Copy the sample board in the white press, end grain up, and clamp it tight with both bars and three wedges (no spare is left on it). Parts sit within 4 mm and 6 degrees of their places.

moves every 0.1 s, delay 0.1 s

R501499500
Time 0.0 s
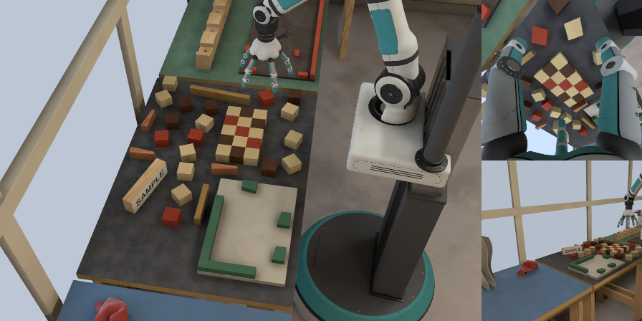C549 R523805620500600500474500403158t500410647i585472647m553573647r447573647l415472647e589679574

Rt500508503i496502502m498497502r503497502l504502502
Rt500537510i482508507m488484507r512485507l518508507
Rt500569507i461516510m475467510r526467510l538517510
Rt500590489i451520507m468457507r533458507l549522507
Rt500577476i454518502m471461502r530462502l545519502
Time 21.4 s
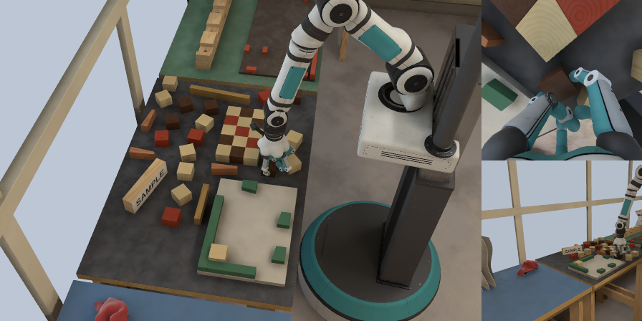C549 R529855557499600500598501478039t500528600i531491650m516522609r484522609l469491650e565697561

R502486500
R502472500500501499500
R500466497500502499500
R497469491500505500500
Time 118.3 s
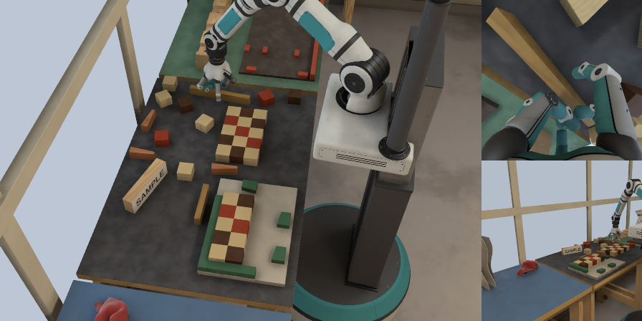C549 R480857654500600500404500528039t500528600i539487647m516522609r484522609l462488647e533716613

hold
hold
R501499500i494502500l505501500
Ri495502501l506501501
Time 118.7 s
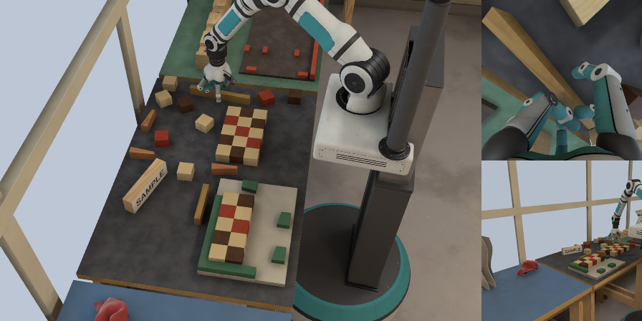C549 R480857653499600500404500528039t500528600i539487647m516522609r484522609l462488647e533717613

Ri495502501l506502501
Ri495502501l505502501
Ri494502501l505502501
Ri494502501l506502501
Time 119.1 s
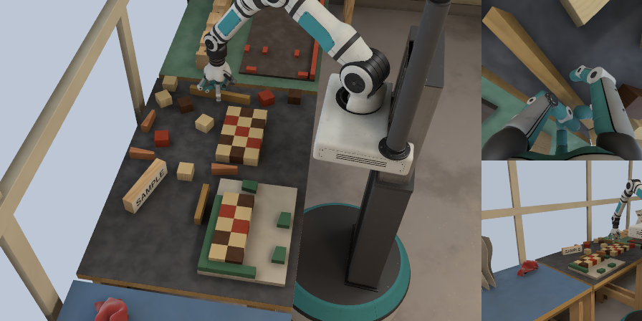C549 R480857654499600500404499528039t500528600i532490648m516522609r484522609l468490648e533717613

Ri494502501l506502501
Ri494502501l506502501
Ri494502500l506502500
Ri494502500l506502500
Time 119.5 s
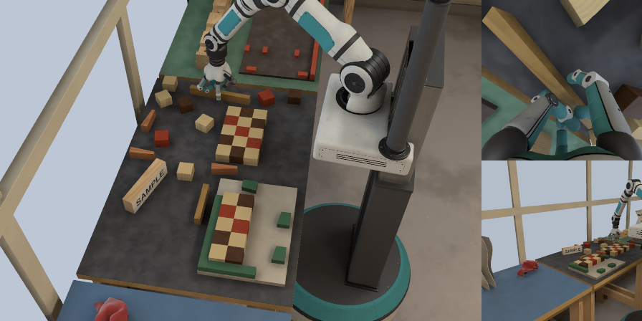C549 R480857654499600500404499528039t500528600i526492650m516522609r484522609l475492650e533717613

Ri494502500l506502500
Ri494502500l506502500
Rt500500499i492502497l508502497
Ri492502498l508503498
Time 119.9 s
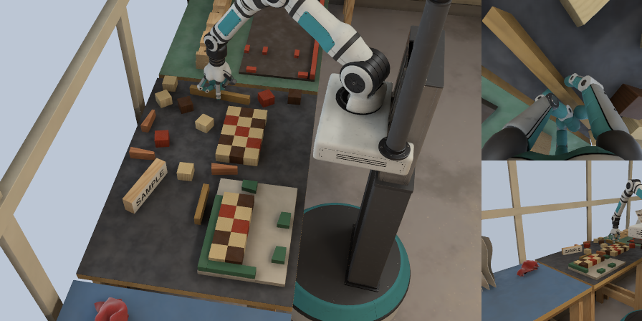C549 R480857654499600500404499528039t500528600i519494650m516522609r484522609l481494650e533717613

Rt500500501i493502498l508503497
Rt500500501i494502500l507502499
Rl508502498
hold
